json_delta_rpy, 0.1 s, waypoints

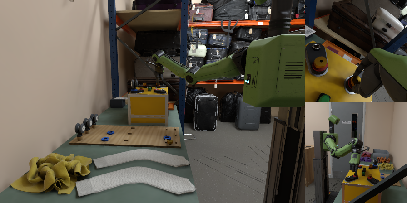R 464 -712 236, 4 -1 -100, -12 -99 0, 8, tips 6 31 123, 17 63 125, 7 45 63, -10 43 55. Base. Camera 491 698 391, 1 -98 -20, -100 0 0

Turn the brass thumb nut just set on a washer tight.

{"arm": {"position": {"x": -4.1, "y": 0.9, "z": 0.4}, "rotation": {"roll": 0.2, "pitch": 0.4, "yaw": -0.5}, "grip": 0.00, "thumb": {"thumb_x": 21.0, "thumb_y": 42.3, "thumb_z": -22.2}, "index": {"index_x": 7.2, "index_y": -39.4, "index_z": -22.0}, "middle": {"middle_x": 0.0, "middle_y": 0.0, "middle_z": -0.1}, "ring": {"ring_x": 0.0, "ring_y": -0.9, "ring_z": 0.8}}, "base": {"forward": 0.0, "left": 0.0, "turn_left": -0.1}}
